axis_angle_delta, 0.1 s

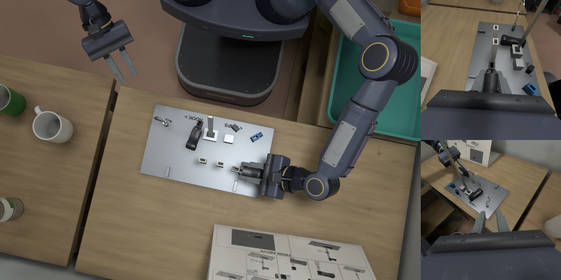R 427 -220 188, 59 49 -64, 64 -77 0, 24. L 596 126 58, -1 -79 -62, -100 1 0, 27. Base. Camera 658 45 1104, -12 -3 -99, -21 98 0

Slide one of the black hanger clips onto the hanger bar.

right position: 0.0 0.0 0.0
left position: -0.1 -0.1 5.0; rotation: -0.37 -0.90 0.23 0.1; gripper: 0.0
base: 0.0 0.0 0.0
